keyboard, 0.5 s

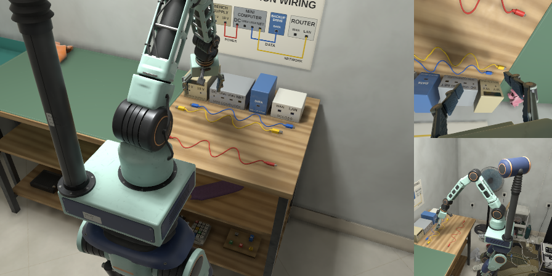R 1 773 1273, -3 90 43, -99 3 -13, 110. Base. Camera 917, 1 62 78, 100 -2 0

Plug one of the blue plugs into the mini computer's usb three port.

> f21 w31 k1 q20 x24
